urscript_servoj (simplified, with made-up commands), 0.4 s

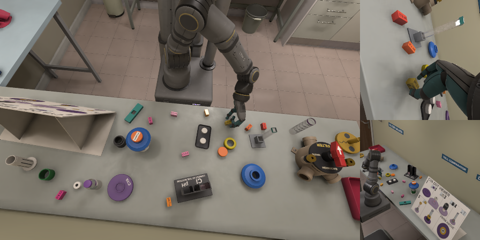R joints -14 18 59 132 -75 60 94, 282 263 24, 15 -37 -92, 93 37 0, 18, tips 12 18 105, 13 60 106, 5 36 62. Torso joints 500. Base. Camera 598 46 680, -42 -1 -91, -9 100 3
servoj([-0.2475, 0.3121, 1.0290, 2.2958, -1.3080, 1.0441, 1.6480])
rq_move(199)
set_thumb([0.012, 0.018, 0.105])
set_index([0.013, 0.060, 0.106])
set_middle([0.005, 0.036, 0.062])
set_torso([0.500])
set_base([0.000, 0.000, 0.0000])

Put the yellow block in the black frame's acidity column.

servoj([-0.2571, 0.3249, 1.0183, 2.3031, -1.3306, 1.0428, 1.6640])
rq_move(200)
set_thumb([0.013, 0.019, 0.105])
set_index([0.013, 0.061, 0.105])
